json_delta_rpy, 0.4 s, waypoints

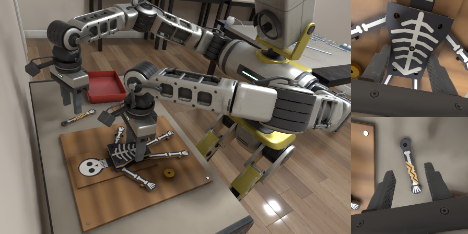R 577 -264 49, 0 0 -100, 24 -97 0, 45. L 496 -36 36, 0 0 -100, -16 -99 0, 55. Base. Camera 746 327 483, -58 -56 -59, -77 61 18

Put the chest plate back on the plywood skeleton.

{"right": {"position": {"x": -0.1, "y": 0.1, "z": 0.1}}, "left": {"position": {"x": -0.6, "y": -0.5, "z": -11.9}, "rotation": {"roll": 0.3, "pitch": -0.2, "yaw": 0.1}, "grip": 0.41}, "base": {"forward": -0.3, "left": 0.1, "turn_left": 0.0}}
